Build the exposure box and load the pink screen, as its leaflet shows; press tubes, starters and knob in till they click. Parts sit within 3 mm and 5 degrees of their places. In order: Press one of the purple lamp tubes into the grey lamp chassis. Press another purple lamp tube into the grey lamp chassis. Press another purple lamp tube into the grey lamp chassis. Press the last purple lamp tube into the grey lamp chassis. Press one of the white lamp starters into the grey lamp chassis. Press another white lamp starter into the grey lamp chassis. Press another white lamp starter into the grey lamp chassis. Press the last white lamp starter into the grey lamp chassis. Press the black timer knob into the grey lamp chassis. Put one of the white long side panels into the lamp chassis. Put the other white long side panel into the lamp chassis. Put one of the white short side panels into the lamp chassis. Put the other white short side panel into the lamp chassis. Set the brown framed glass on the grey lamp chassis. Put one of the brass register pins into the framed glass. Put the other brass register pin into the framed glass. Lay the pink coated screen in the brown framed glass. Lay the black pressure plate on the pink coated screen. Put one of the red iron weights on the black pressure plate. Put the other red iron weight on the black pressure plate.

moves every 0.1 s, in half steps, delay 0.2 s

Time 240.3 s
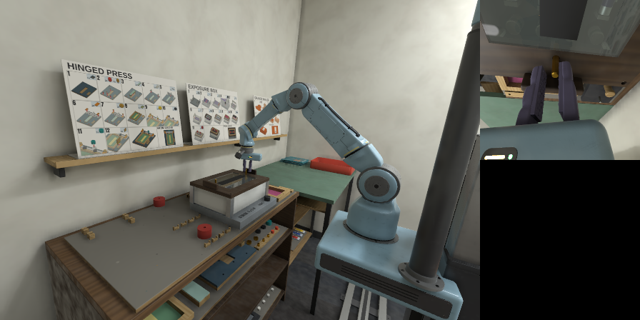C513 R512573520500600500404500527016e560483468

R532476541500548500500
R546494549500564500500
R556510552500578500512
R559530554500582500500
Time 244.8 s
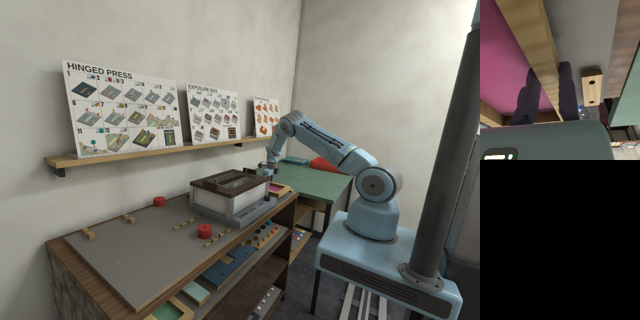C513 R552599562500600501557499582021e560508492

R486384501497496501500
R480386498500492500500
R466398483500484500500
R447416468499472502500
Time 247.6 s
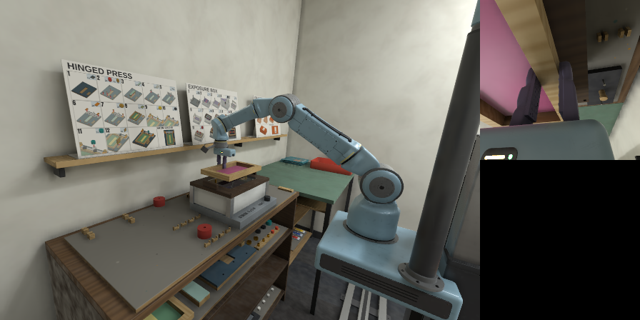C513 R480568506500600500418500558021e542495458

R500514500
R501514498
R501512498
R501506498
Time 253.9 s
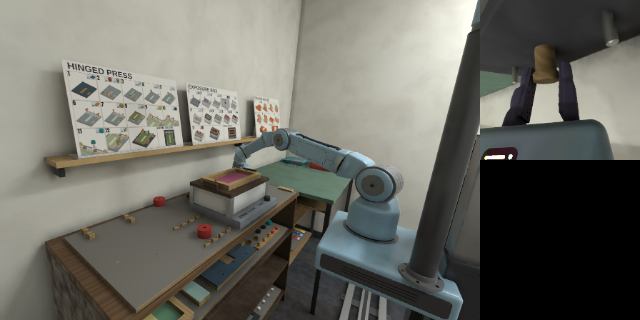C513 R497601579479586546409500458027e554528496

hold
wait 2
R500490500
R500478500
R505452498
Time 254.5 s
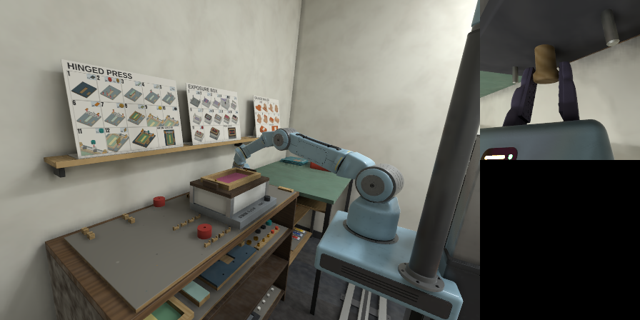C513 R497601579479586546409500459026e554528496

R514430496
R525408491
R537400484
R534396468e538400473
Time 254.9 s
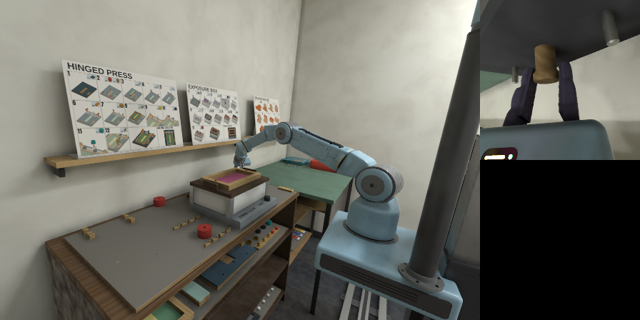C513 R500587578479586546409500459026e557516494

R525398452e534400459
R511406431e520402443
R498422414e511412431
R486444398e502424423
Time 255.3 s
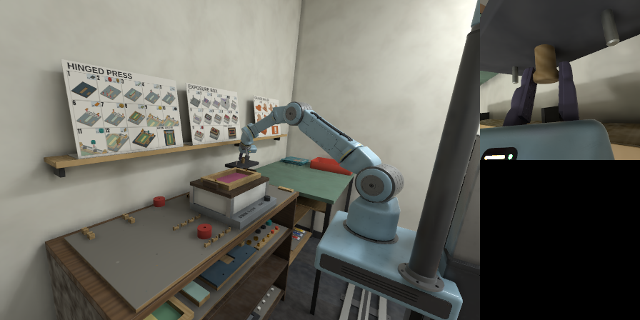C513 R506566568479586546409500459026e564494485

R480462388e495434419
R474480382e488446418
R474490378e487454417
R474494378e487462417
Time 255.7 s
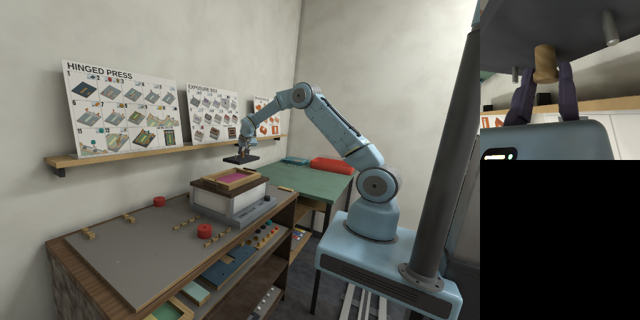C513 R503557545479586546409500459026e564480467

R474494378e489466416
R474496378e490472419
R473498380500498500500e489478421
R474504387
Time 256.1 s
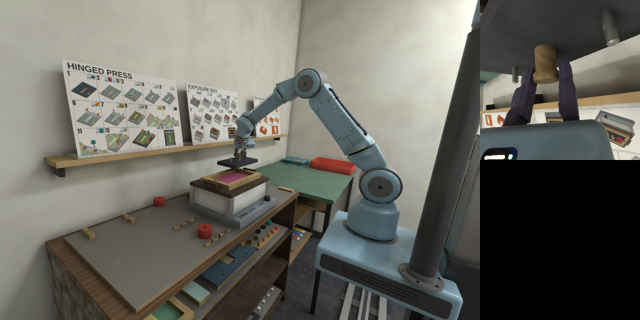C513 R497556518479586546409500459026e562472449

R477514398
R484518427
R492514457
R498510478
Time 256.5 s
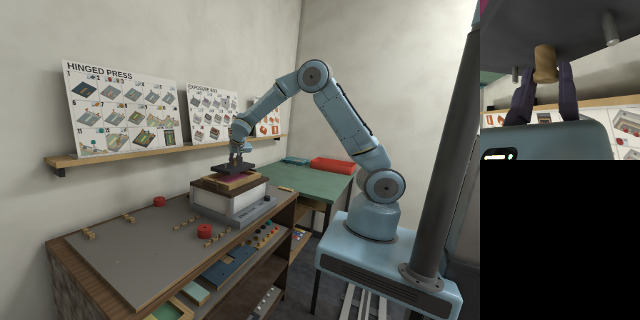C513 R493559497478586546409500458026e560470435

R499504490
hold
hold
hold
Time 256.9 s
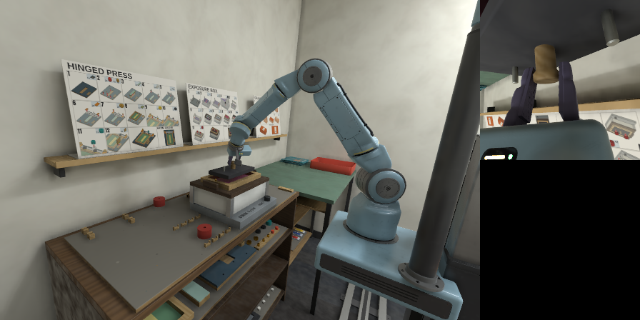C513 R493560494479586546409500458026e559470433

R501506498
R500512500
R498518499
R500522500
R501526498
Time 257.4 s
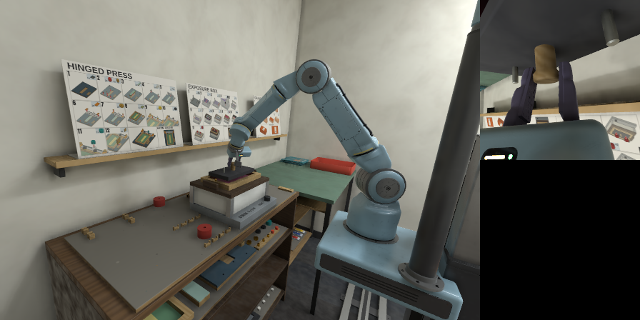C513 R492563494478586546409500458026e557471433

R501526498
R500518500
R500510500
hold
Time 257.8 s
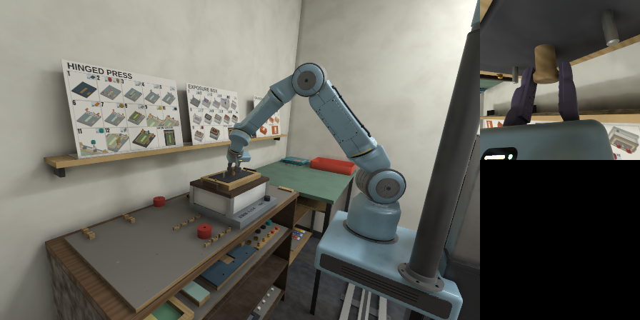C513 R492568494478586546409500458026e554473433

hold
R500502500500500500510
R500502500500500500508
hold
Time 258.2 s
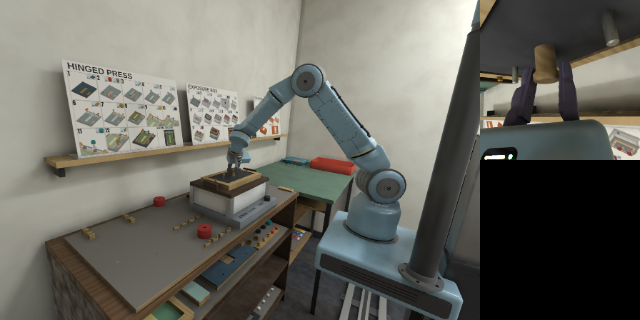C513 R492569494478586546409500458028e554474433

hold
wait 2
R499494497
R498488495
R500476488
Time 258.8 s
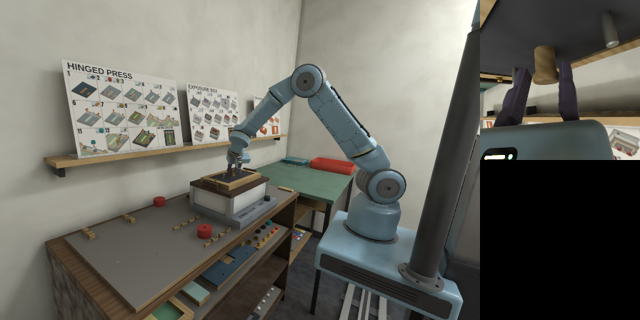C513 R492568494479586546409500458035e554474433

R497466480498500499500
R490464460495500497500
R478476440490500494500
R466494421483500493500
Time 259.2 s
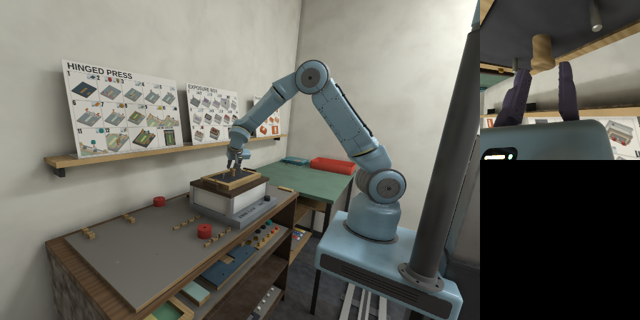C513 R491562489479587544409500458035e558470431

R458512408480500491524
R452522400478500490500
R450524397478500490500
R452526398476500489500
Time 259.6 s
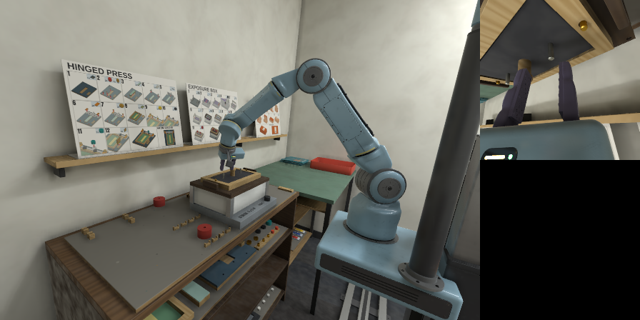C513 R483563469485594531409500458042e554473428

R452530400476498489500
R459542406480498491500
R466554413482500492500
R476570420483500493500
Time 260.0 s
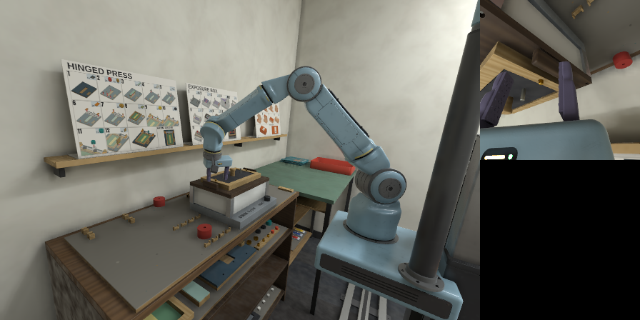C513 R473570447493599516409500458059e546480425

R484582429485500494500
R489584434487500495500
R491576442489500496500
R494556458492500498500
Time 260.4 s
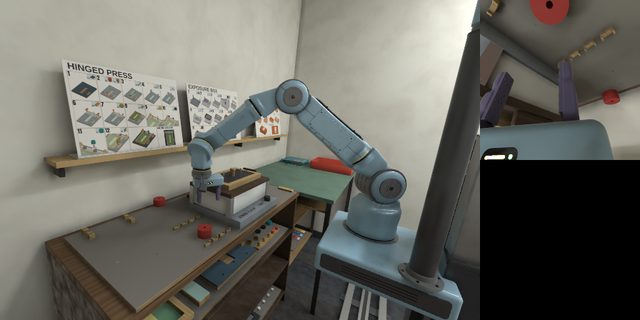C513 R469587430499600504409501458059e537491422

R496534475496500500500
R498516487
R498508495498500499500
hold
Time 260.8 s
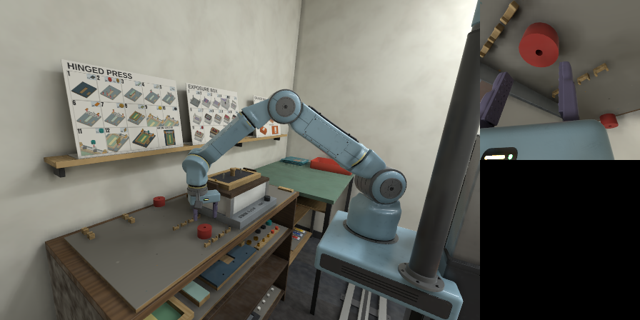C513 R468596424500600500409500458059e533496421

hold
hold
R502514501
R502528501
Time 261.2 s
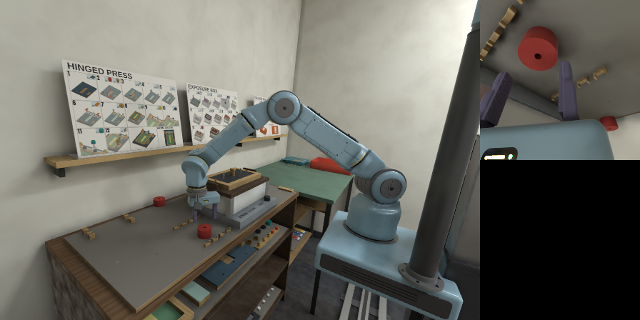C513 R468596424500600500409500458059e533497421

R500540500
R500546500500498500500
R502544501
R503536502
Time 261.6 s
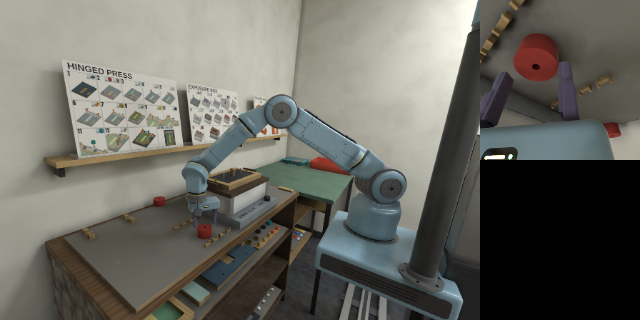C513 R468604424500600500410500457059e530501421

R503522502
R503512502
hold
hold
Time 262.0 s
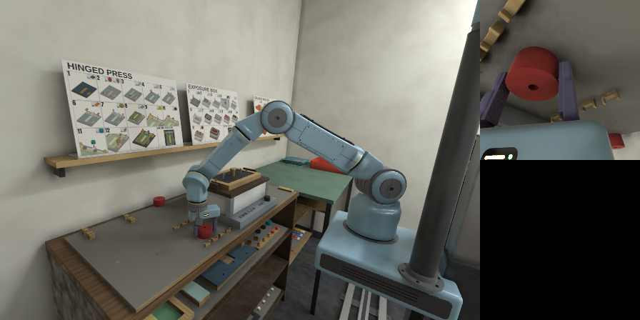C513 R469610424500600500410500457059e528504421

R500500500500500500460
R500500500500500500460
R500500500500500500460
R500500500500500500460
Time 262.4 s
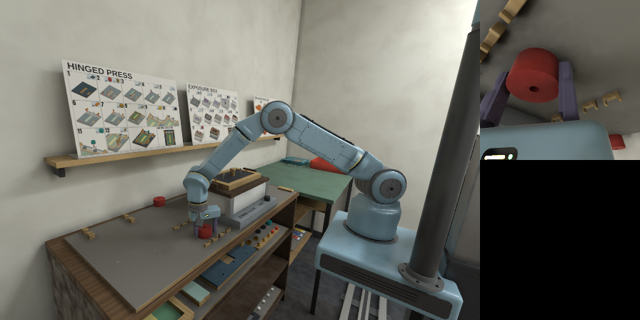C513 R469610424500600500410500457049e528504421

R500500500500500500490
R500500500500500500490
R500500500500500500490
hold
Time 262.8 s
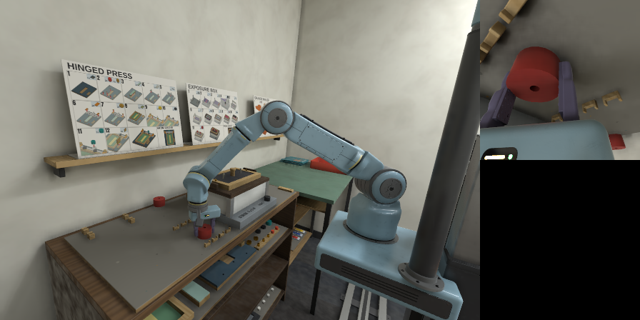C513 R469610424500600500410500457048e528504421

hold
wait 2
R500492500
R500480500
R502460505
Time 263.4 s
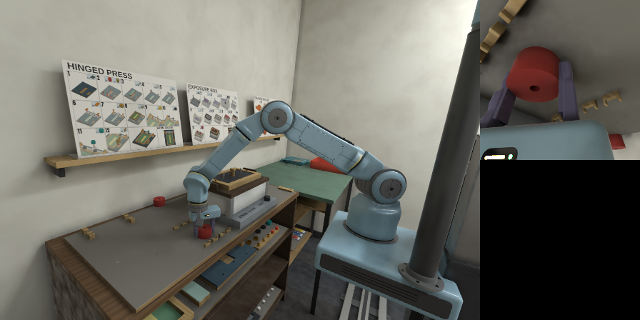C513 R469610424500600500410500457048e528504421

R505442512e521464512
R509422525
R514410537
R518402546
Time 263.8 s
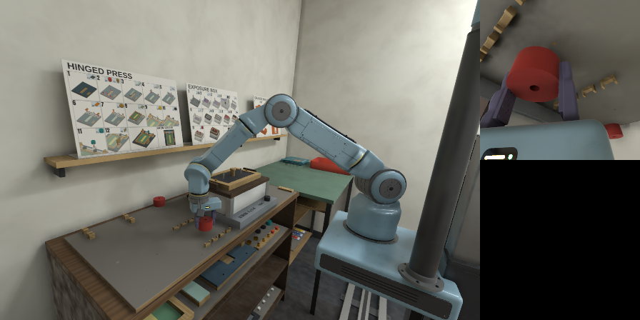C513 R470598427500600500410500457048e533496424

R519402552
R519404556
R520410559
R517424572
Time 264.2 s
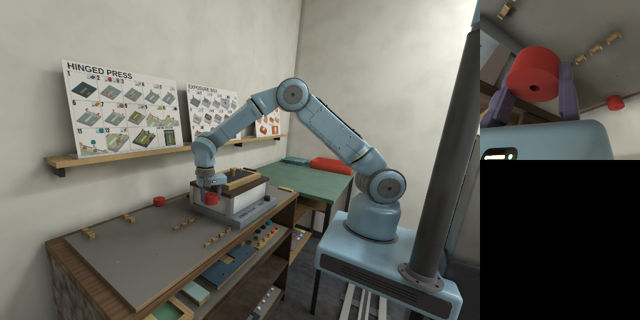C513 R474577438500600500410499457048e542484429

R517442585
R516460598500502500500
R516472603
R517484601
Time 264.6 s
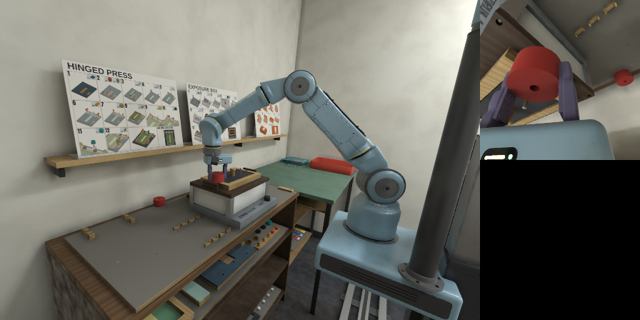C513 R477564456499600500410499457048e549479437

R516492591
R512498564
R507502536501500498500
R504502518
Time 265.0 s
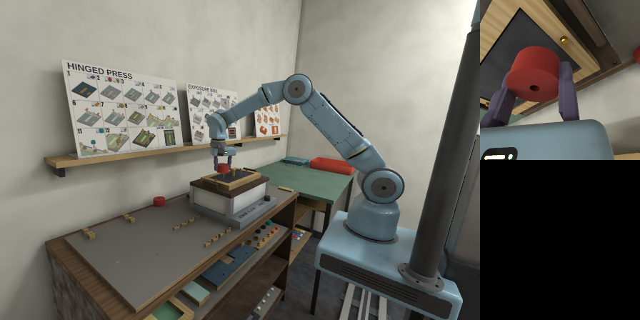C513 R480562475499600499409499458048e550481447

R502498508
hold
R500496500
R500498500
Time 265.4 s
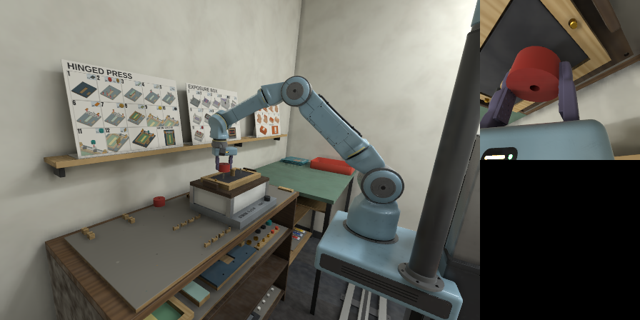C513 R481563478500600500409500458048e550482448

hold
hold
R500504500
R500512500
R501518498501500498500
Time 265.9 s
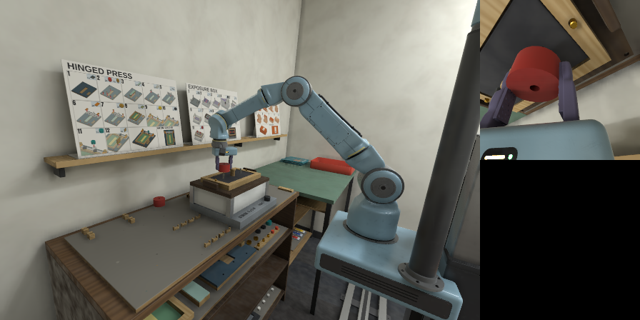C513 R481564478500600500409500458048e549482448

R503520499
R502524501
R500526500
R500520500
